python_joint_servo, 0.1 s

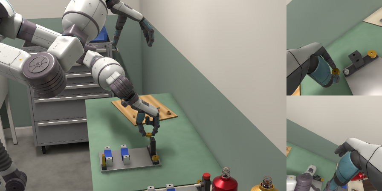R joints 89 37 -50 110 54 -105 54, 701 -123 523, 0 0 -100, 100 0 0, 119, tips 21 -14 152, 30 130 154, 6 130 155. L joints 75 17 -84 83 28 -75 78, 766 -80 83, 0 1 -100, -100 -9 0, 10, tips 21 -36 153, 23 -79 155, 9 -55 79. Torso joints 545. Camera 699 -1644 892, 3 93 -37, 100 -3 -2
right.servo_j([1.545, 0.643, -0.880, 1.913, 0.946, -1.826, 0.943])
right.gripper.move(0.119)
right.move_thumb(0.021, -0.014, 0.152)
right.move_index(0.030, 0.130, 0.154)
right.move_middle(0.006, 0.130, 0.155)
left.servo_j([1.301, 0.293, -1.465, 1.444, 0.486, -1.305, 1.354])
left.gripper.move(0.010)
left.move_thumb(0.021, -0.036, 0.153)
left.move_index(0.023, -0.079, 0.155)
left.move_middle(0.009, -0.055, 0.079)
torso.move(0.545)

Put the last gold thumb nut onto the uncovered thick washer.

right.servo_j([1.543, 0.643, -0.880, 1.913, 0.946, -1.825, 0.944])
left.servo_j([1.292, 0.240, -1.465, 1.397, 0.467, -1.342, 1.406])
left.gripper.move(0.000)
left.move_thumb(0.022, -0.045, 0.151)
left.move_index(0.024, -0.070, 0.153)
